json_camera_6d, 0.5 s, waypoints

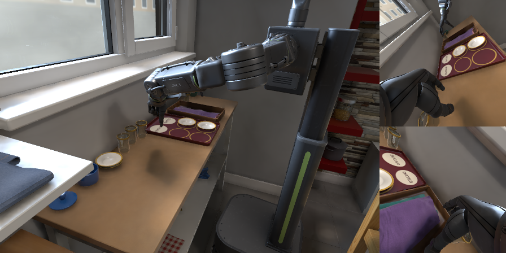R 24 -189 1353, -5 90 43, -100 -7 4, 81, tips 13 -9 104, 18 90 104, 3 91 104, -11 89 102, -24 88 86. L -110 -21 877, -5 90 43, 18 43 -88, 21, tips 13 -16 105, 13 -63 106, 5 -37 63, -8 -34 55, -18 -33 50. Base. Camera 514, 5 -90 -43
{"right": {"position": [0.024, -0.189, 1.353], "rotation": [-0.063, 0.424, -0.903, -0.997, -0.071, 0.036], "gripper": 0.081, "thumb": [0.013, -0.009, 0.104], "index": [0.018, 0.090, 0.104], "middle": [0.003, 0.091, 0.104], "ring": [-0.011, 0.089, 0.102], "little": [-0.024, 0.088, 0.086]}, "left": {"position": [-0.110, -0.021, 0.877], "rotation": [0.983, -0.036, 0.180, 0.178, 0.434, -0.883], "gripper": 0.021, "thumb": [0.013, -0.016, 0.105], "index": [0.013, -0.063, 0.106], "middle": [0.005, -0.037, 0.063], "ring": [-0.008, -0.034, 0.055], "little": [-0.018, -0.033, 0.050]}, "base": [0.000, 0.000, 0.000]}

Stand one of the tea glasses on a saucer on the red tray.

{"right": {"position": [-0.023, -0.236, 1.456], "rotation": [-0.252, 0.405, -0.879, -0.966, -0.155, 0.205], "gripper": 0.081, "thumb": [0.013, -0.010, 0.104], "index": [0.018, 0.089, 0.104], "middle": [0.003, 0.089, 0.105], "ring": [-0.011, 0.089, 0.102], "little": [-0.023, 0.087, 0.087]}, "left": {"position": [-0.110, -0.021, 0.877], "rotation": [0.983, -0.036, 0.180, 0.177, 0.434, -0.883], "gripper": 0.021, "thumb": [0.013, -0.016, 0.105], "index": [0.013, -0.063, 0.106], "middle": [0.005, -0.037, 0.062], "ring": [-0.008, -0.034, 0.055], "little": [-0.017, -0.033, 0.050]}, "base": [0.000, 0.000, 0.000]}
